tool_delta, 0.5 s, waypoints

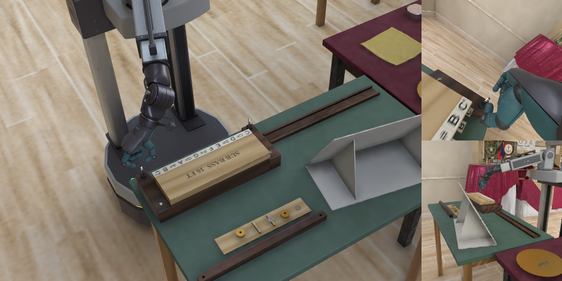R -298 1233 1127, 5 99 -13, -87 -2 -49, 13, tips 17 25 104, 17 70 105, 6 36 84, -8 31 78, -18 31 69. Base. Camera 1334, -5 71 70, 100 7 0

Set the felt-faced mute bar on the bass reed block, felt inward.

R504500474500500500499t500500500i500500500m500501501r500500500l500501501 B500500500
